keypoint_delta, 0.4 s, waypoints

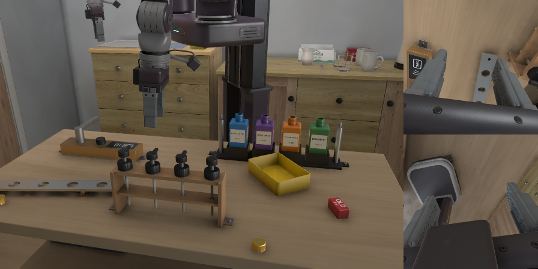R -442 191 1600, 0 100 0, -36 0 93, 94. L -117 281 810, -8 100 2, -11 2 -99, 63. Base. Camera 453, -1 38 93, 100 2 0

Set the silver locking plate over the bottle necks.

R500500500501500500501500500 L386520470513501496507502497 B499500500
